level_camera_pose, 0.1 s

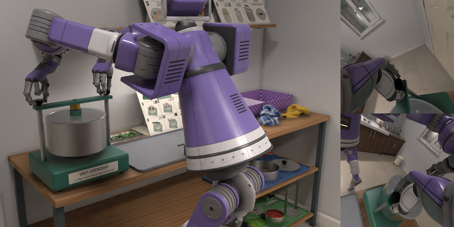R -258 297 1481, 0 100 0, -27 0 -96, 37, tips 15 21 124, 24 73 125, 6 72 125, -10 40 66. L -467 297 1311, 0 100 0, 54 0 84, 37, tips 15 -21 124, 23 -73 125, 6 -72 125, -10 -41 66. Base. Camera 610, 0 26 97, 100 0 0
R435574620500600500473500404037t500500500i500500500m500500500r500500500 L383574578500600500554500584037t500500500i500500500m500500500r500500500 B500500500

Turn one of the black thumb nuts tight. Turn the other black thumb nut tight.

R435574620500600500473500404029t500505500i500496500m500496500 L383574578500600500554500584028t500495500i500505500m500504500
